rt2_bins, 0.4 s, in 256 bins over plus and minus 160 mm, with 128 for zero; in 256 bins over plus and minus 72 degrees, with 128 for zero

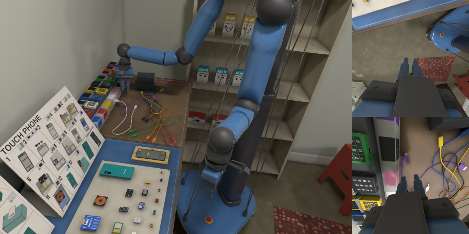R 501 -368 75, 0 0 -100, -99 11 0, 21. L 325 468 112, 0 0 -100, -72 -70 0, 13. Base. Camera 649 984 792, -27 -79 -55, -96 28 8

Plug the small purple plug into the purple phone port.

0 125 108 130 128 128 90 199 128 128 128 128 128 128 219 128 128 128
